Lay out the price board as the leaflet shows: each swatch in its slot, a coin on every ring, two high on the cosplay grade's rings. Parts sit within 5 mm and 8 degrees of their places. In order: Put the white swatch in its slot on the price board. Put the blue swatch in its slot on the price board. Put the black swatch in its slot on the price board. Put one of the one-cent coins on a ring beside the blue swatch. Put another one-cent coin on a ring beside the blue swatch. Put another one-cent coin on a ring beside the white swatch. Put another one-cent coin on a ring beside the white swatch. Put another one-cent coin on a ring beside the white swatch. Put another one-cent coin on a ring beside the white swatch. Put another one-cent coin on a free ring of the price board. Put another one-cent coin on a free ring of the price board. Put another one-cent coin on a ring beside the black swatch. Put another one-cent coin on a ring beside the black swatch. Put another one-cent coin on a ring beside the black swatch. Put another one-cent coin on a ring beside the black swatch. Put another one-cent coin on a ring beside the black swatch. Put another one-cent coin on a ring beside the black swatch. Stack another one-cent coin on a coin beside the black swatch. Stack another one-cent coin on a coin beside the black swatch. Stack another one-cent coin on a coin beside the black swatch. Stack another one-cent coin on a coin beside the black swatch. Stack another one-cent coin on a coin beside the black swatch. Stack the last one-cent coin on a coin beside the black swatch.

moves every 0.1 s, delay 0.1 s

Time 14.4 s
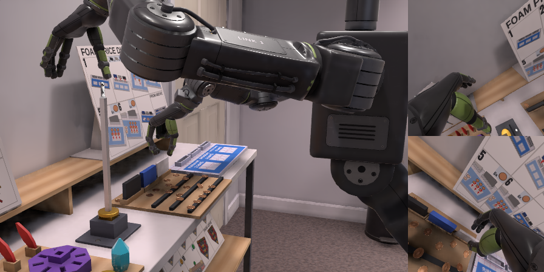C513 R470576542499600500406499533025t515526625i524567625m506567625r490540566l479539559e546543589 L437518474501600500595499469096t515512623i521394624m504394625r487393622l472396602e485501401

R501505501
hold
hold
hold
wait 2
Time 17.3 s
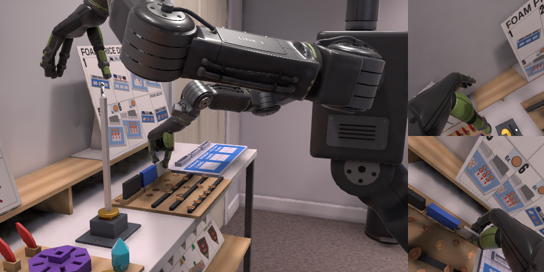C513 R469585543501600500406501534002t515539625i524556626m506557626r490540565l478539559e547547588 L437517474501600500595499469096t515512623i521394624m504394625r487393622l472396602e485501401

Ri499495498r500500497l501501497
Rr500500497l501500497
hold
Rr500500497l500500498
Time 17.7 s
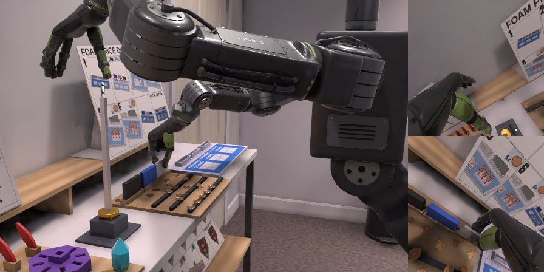C513 R469586543501600500406501534002t515539625i524556626m506556625r490540561l479539555e547547588 L437517474501600500595499469096t515512623i521394624m504394625r487393622l472396602e485501401

R501497500
R501493500
R501486501r500501499l500501499
R501479501e496488503
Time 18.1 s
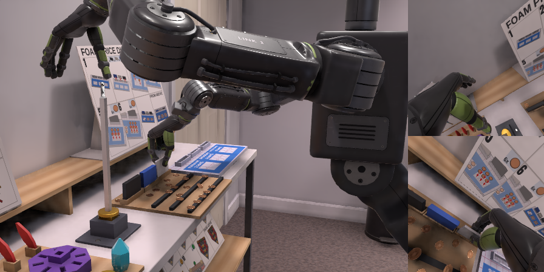C513 R470584543501600500406501534002t515539625i524556626m506556625r490540559l479540553e547547588 L437518474501600500595499469096t515512623i521394624m504394625r487393622l472396602e485501401

R504475510
R510475526r500501499l500501499
R516482540
R519491547
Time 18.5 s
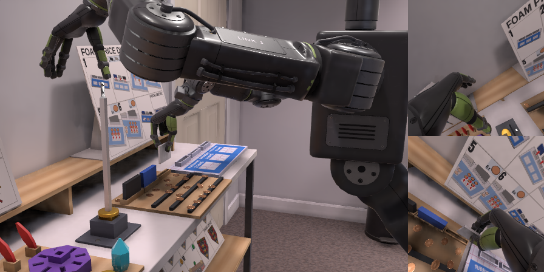C513 R472574550501600500406500534002t515539625i524556626m506556625r490541558l478541552e549542592 L437518474501600500595499469096t515512623i521394624m504394625r487393622l472396602e485501401

R520498550r500501499
R519500551
R519500550
R519500550e539486515
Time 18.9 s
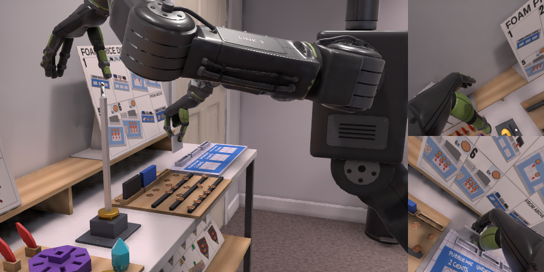C513 R480573572501600500406501534002t515539625i524556626m506556625r490542557l478541552e566538602 L437517474501600500595499469096t515512623i521394624m504394625r487393622l472396602e485501401

R519500550e538483513
R519500550500499500500e535486509
R516503541
R511508527
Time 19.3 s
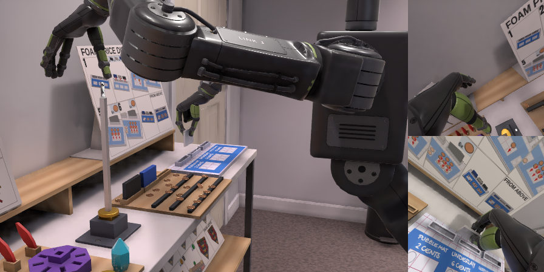C513 R487574594501600500406501533002t515539625i524556626m506556625r490542557l478541552e582532608 L437517474501600500595499469096t515512623i521394624m504394625r487393622l472396602e485501401

R506510513
R502509505
R501505501
R501501499
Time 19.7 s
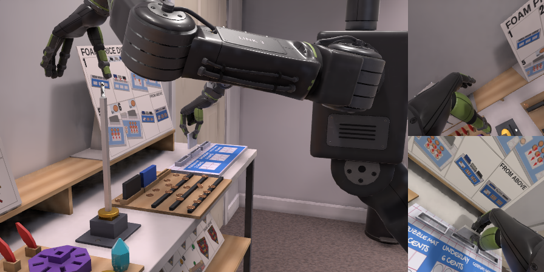C513 R489578600501600500405501533002t515539625i524556626m506556625r490542557l478541552e587531609 L437517474501600500595499469096t515512623i521394624m504394625r487393622l472396602e485501401

hold
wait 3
Rt502509497
hold
hold
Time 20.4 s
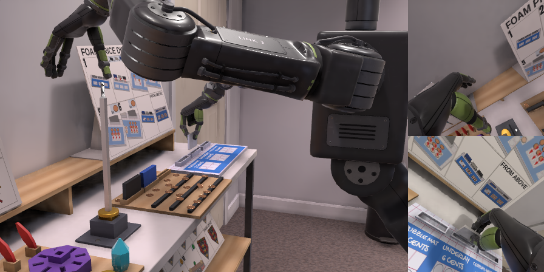C513 R489579600501600500405501533002t515539625i524556626m506556625r490542557l478541552e587531609 L437517474501600500595499469096t515512623i521394624m504394625r487393622l472396602e485501401

hold
hold
R500499498
hold
hold
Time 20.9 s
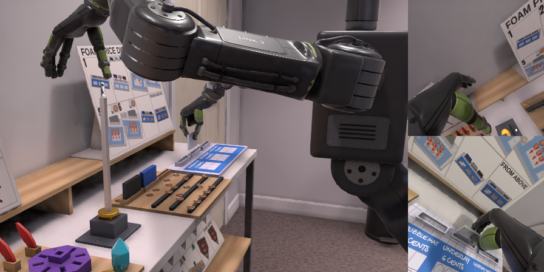C513 R489579600501600500405501533002t516539625i524556626m506556625r490542557l478541552e587531609 L437517474501600500595499469096t515512623i521394624m504394625r487393622l472396602e485501401

hold
R505500497502501502500
R508501495503501503500
R507500496503501502500
R502499498
